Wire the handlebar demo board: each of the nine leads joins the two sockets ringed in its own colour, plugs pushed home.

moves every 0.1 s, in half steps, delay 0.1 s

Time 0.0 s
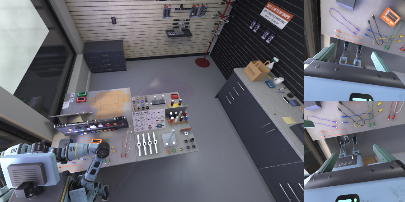C556 R347796300500600501597500523110e421758313 L294816314500600500598500522110e222758284

hold
B501498499
B502493498
B504486497
B506479495
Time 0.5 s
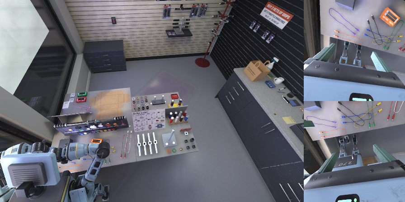C556 R349796301501600501598499522110e424758314 L296816316500600500598499521110e225758286

B507473493
B508469492
B509467491
B509466491
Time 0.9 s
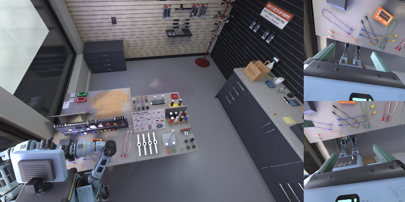C556 R365796308500600501598500519110e438758317 L313816324500600500598500519110e238758294

B509466491
B509468491
B508472492
B506477494
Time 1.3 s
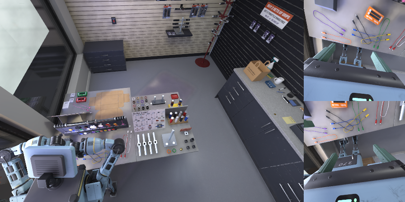C556 R378796313500600501599500517110e453758321 L326816330500600500599500516110e253758303

B505483496
B503490497
hold
hold
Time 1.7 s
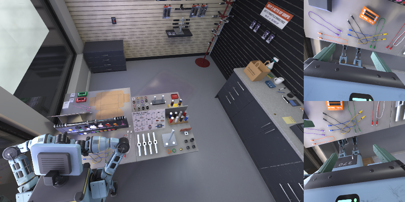C556 R383796315500600500599500516110e458758322 L332816332500600500599500515110e258758306

hold
hold
hold
R505528513506512501485 L478512502500502500485
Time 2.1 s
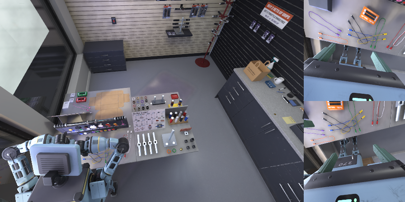C556 R383796315500600501599500516110e458758322 L331816332500600500599500515110e258758306

R507558527514524500460 L448526502502504500460
R507586542520538500460e515520504 L418540501502506500465
R510604551526546499460e509520507 L400548503502508502460
R516614555528548497468e498524516 L394552503504508502472e413540455
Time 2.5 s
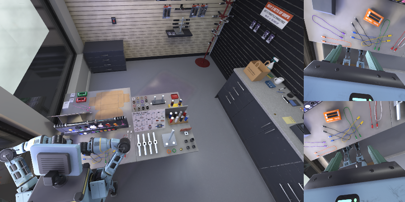C556 R385816325503599517599499486059e460762323 L313826333500600502599500510053e244764301

R518616552526548495469e481528530 L394552501504508500472e418544447
R518614550525548493500e466524538 L394550501502508500500e423548442
R517616548525548491490e453530547 L392554502502508502493e431552439
R517616548523546487500e441540553 L394552503504508502500e433552439
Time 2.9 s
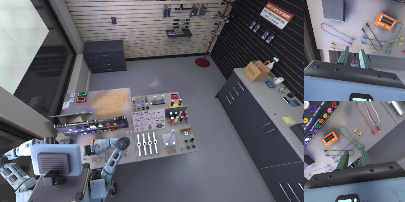C556 R388838334515594530590500456027e454768331 L292835333500600504600500505026e227775289

R519618544521544486500e434550555 L394552503504508502500e441552434
R519618542521542486500e431560554 L394550503502508502500e448550431
R517618542519540486500e429572548 L398550501502508500500e456546432
R516618540516540484500e430580542 L416540501504508500500
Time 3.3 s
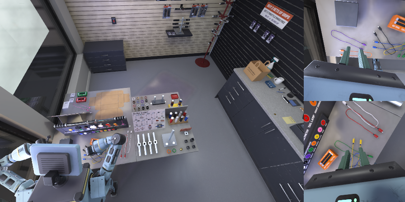C556 R392863344534587535572500430027e440781342 L270846334501600507600500499026e216786274

R518616538514540482500e435584535 L440530502
R515594531512532485500 L470514503502502502500
R513568523509522489500 L492506501
R514544517504512496500
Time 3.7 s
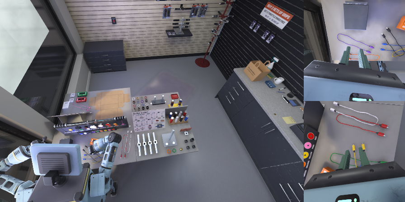C556 R395883350552579533553500415027e429796348 L261850334500600508600500496026e213789269

R519532512
R517518510500500500500
R511510507
R506506503
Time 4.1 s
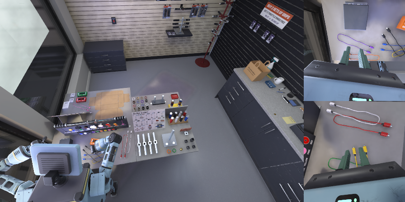C556 R398888353553579532552500414027e430799348 L262850334500600508600500497026e213789269

hold
R500500500
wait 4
R498500500
hold
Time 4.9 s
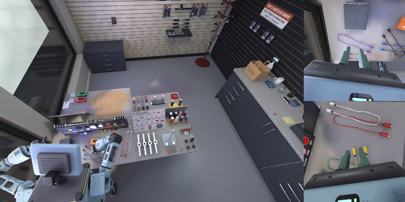C556 R398888353553579532552500414027e430799348 L262850334500600508600500497026e213789269

hold
hold
R500514502
R503532508
R503548512e504546500
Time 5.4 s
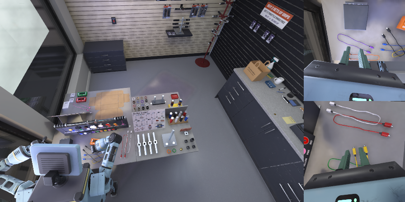C556 R398892353553579532552500414027e430801348 L262850334500600508600500497026e213789269

R501556512e506558497
R503560508e500554496
R501554506e499548494
R502540504e505542493
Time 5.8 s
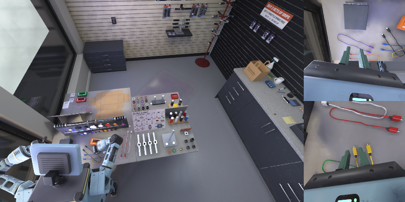C556 R399904355553579531552500414027e430813347 L262850334500600508600500497026e213789269

R506524503e512530495
R506514503
R502508502
R502508502
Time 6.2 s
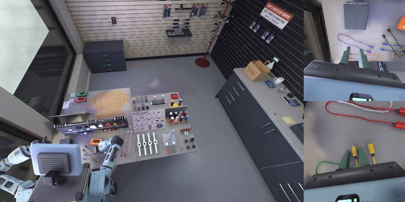C556 R399907356553579532552500414027e432817346 L262850334500600508600500497026e213789269

R504510502
hold
hold
R504506502
R504504502498500500473
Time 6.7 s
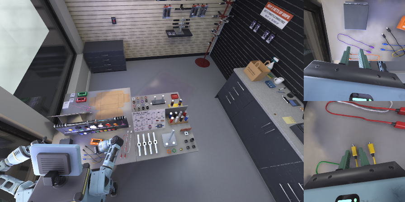C556 R399907356553579532552500414027e432817346 L262850334500600508600500497026e213789269

R504502502
L500498500
hold
R502498500
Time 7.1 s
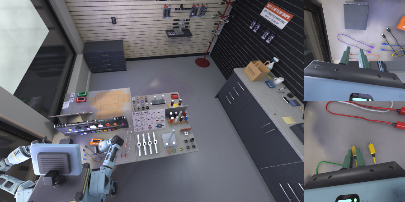C556 R400907356552579532552500415012e432817346 L262850334500600508600500497026e213789269

R498480504500494500500
R489452511500486500500
R476422523500472500500
R465402534500456500500
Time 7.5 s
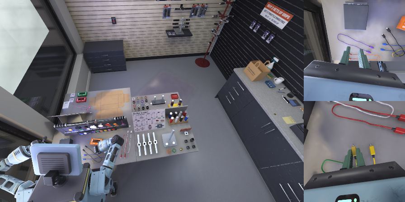C556 R396895360547579540564500424012e433810347 L262850334500600508600500497026e213789269

R451398548500438500500
R440412557500426500500
R432466562500420500500
R430524562500416502500
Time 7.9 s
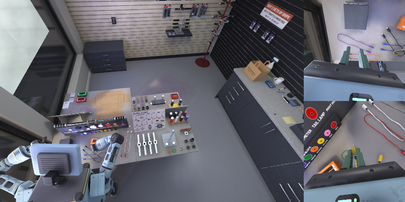C556 R383882372520579558595500468012e436795346 L262850334500600508600500497026e213789269

R436566559500422502500e510546499
R446580556502434502500e516566498
R464570556502452502500e514562497
R478550559500466502500e513550495
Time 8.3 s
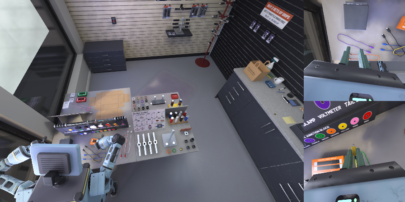C556 R373895382495579562600500509012e438805346 L262850334500600508600500497026e213789269

R487524552e512536495
R494512537500494500500e502522498
R497504525
R498500518
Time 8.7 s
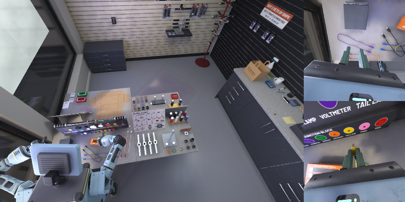C556 R371898391490579561599500517012e439810345 L262850334500600508600500497026e213789269

R499502510
R499502506
hold
R500500502
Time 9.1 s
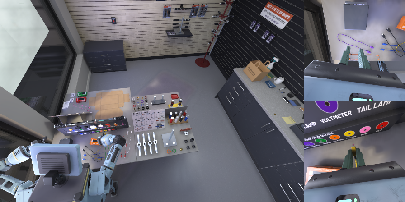C556 R371898393490579561599500517012e438810346 L262850334500600508600500497026e213789269

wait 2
R497500510
R492498521
R489498525
R491498525500502500500
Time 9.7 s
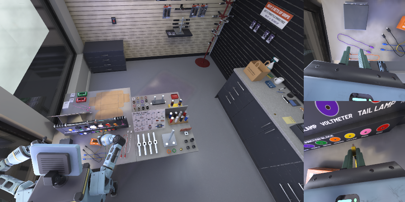C556 R370898396490579561599500517012e436810346 L262850334500600508600500497026e213789269

R494500519
R498500514
R500500514
R498500516
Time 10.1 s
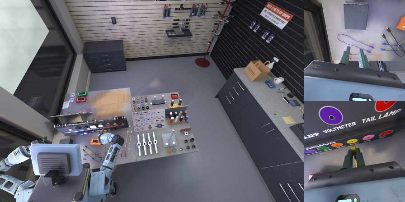C556 R369898400490579561599500516012e434810347 L262850334500600508600500497026e213789269

R498500518
R496500519
R498500522
R499500524
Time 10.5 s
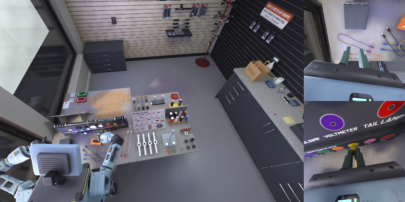C556 R368898402490579560599500516012e432810347 L262850333500600508600500497026e213789269

R500500522
R500500518
hold
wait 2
R501500510
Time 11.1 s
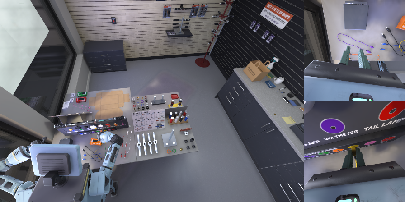C556 R368898403490580560599500516012e432810347 L262850333500600508600500497026e213789269

R503500506502500502514
R502500504
R502502500502500500500
R500500498
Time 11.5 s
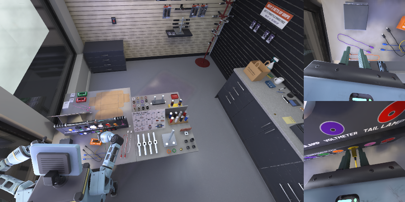C556 R368898404490579560599501516026e433810347 L262850334500600508600500497026e213789269

R500496496
R502482486
R507466469500504500500
R512448444500518500500
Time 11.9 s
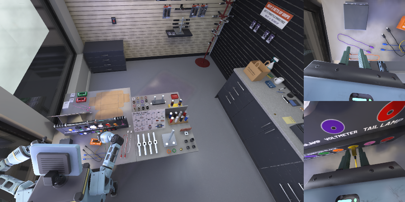C556 R368895402490579561599500516026e435808347 L262850334500600508600500497026e213789269

R518438426500538500500e510464499
R524450421500566500500e481478506
R530468420498592498500
R529480418498604498500
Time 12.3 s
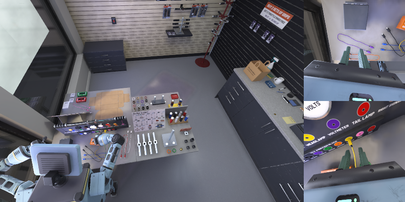C556 R373884386512579561598501480026e432804347 L262850334500600508600500497026e213789269

R527482417500606498500
R527488415498608498500e444516506
R525490413498608498500e446488506
R523492411500608498500e454472503
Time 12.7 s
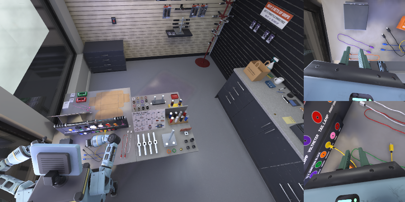C556 R379881369550579534556500417026e421806349 L262850334500600508600500497026e213789269

R518498408500608498500e472478501
R514500408498608498500e498492500
R512506408498608498500e526512499
R508508411498608498500e552522496
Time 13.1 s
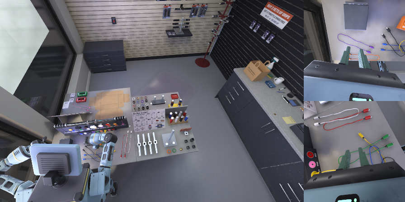C556 R383881349560579489481500402026e421804349 L261850334500600508600500497026e213789269

R504510411498606500500e571524490
R503512413498606500500
R499510420498604500500e600530475 L500500500
R499510434498586500500e590528472
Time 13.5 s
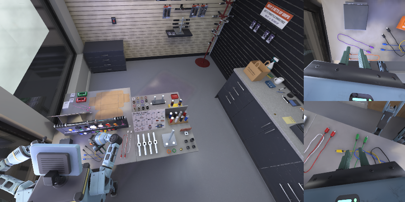C556 R384883329530579446413500451026e438809346 L262850334500600508600500497026e213789269

R499510452500562500500
R500514466500534500500
R503522472
R502518482
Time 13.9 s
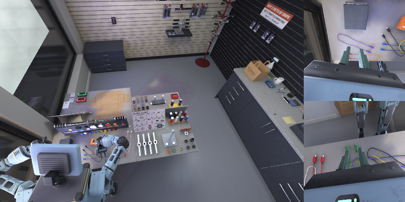C556 R385887320513579440402500479026e448813342 L262850334500600508600500497026e213789269

R503512488
hold
hold
hold
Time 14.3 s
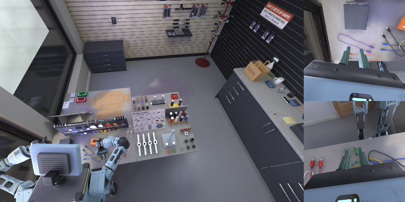C556 R385888319513579440402500479026e448814342 L262850334500600508600500497026e213789269

R500522498
R501548494
R503574490500498500500
R503586490
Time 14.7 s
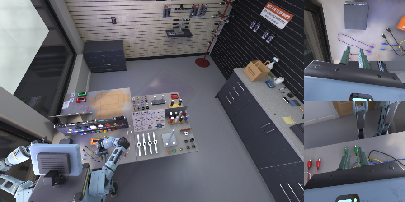C556 R385895318513579440402500478026e447819341 L262850334500600508600500497026e213789269

R503566490500498500500
R503534492
R502514496
R500508496
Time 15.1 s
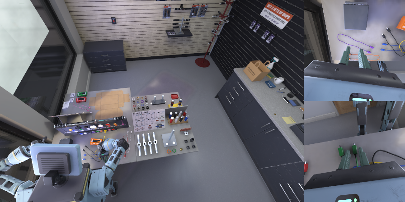C556 R386907316514579440403500477026e445825341 L262850334500600508600500497026e213789269

R500504498
hold
hold
R500502498500500500474
hold
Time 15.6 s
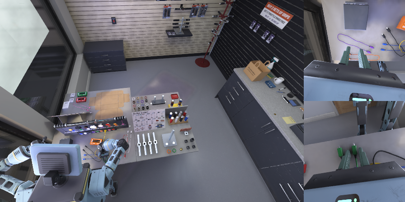C556 R386907316514579440403500477024e445825341 L262850334500600508600500497026e213789269

R498502498
hold
R496490500500498500500
R492468505500490500500
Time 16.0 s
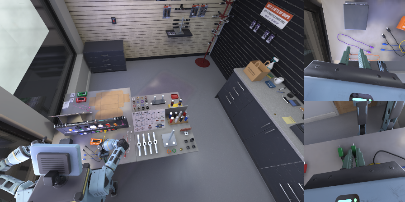C556 R386907316514579440403500477012e444824341 L262850334500600508600500497026e213789269

R486442520500474502500e472464519
R480422536500452502500e445450528
R475422549500432500500e419450531
R474434559500418500500e404456526
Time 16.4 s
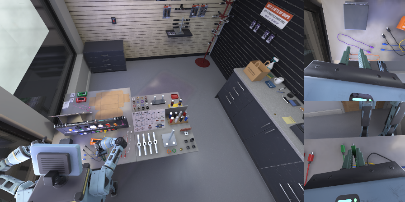C556 R382892323532579448416500446012e434815346 L262850334500600508600500497026e213789269

R473446565500412500500
R473452567500410500500
R471458567500410500500
R467464570500410500500e422440502
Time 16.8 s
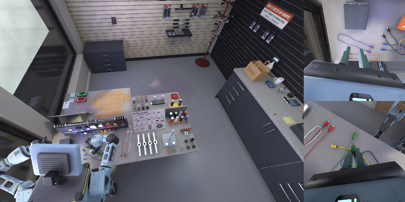C556 R377882335556579474459499409012e415807349 L262850334500600508600500497026e213789269

R465474570502410500500e431436497
R463484570502410502500e449454493
R461496571500410502500e467470493
R461508569498410502500
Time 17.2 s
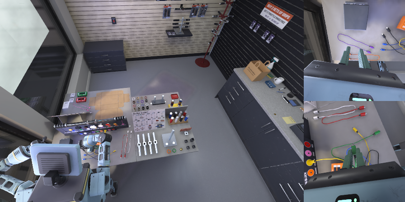C556 R369877350560579515524500403012e403797348 L261850334500600508600500497026e213789269

R457518567500410502500e494496499
R453526567500410502500e504502502
R453536563500410502500
R453540563500410502500
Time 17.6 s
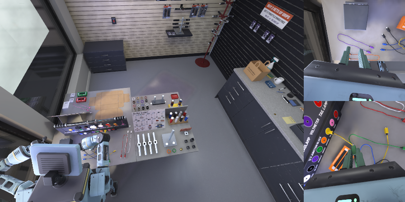C556 R359882364538579548579500439012e403797348 L262850334500600508600500497026e213790269

R453542563500410502500
R453544565500414502500
R459542565500428502500e535522504
R471538566498450502500e537540504
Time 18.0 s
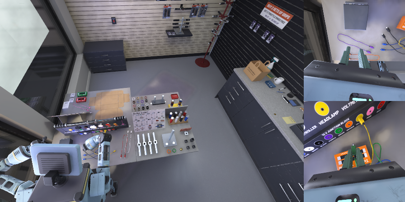C556 R349890378502579562600499498012e408799348 L262850334500600508600500497026e213789269

R484530558498472502500e530542503
R493520545
R497512530500498502500
R498508520
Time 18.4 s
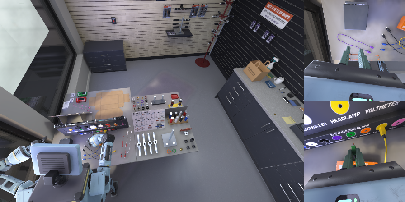C556 R345896390490579560599500516012e411805349 L262850334500600508600500497026e213789269

R500506514
R499504508
R498504504
R500502502
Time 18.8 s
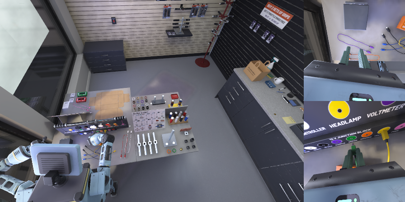C556 R345897392490579560599500516012e411806349 L262850334500600508600500497026e213789269

hold
hold
hold
R497504506502500500500
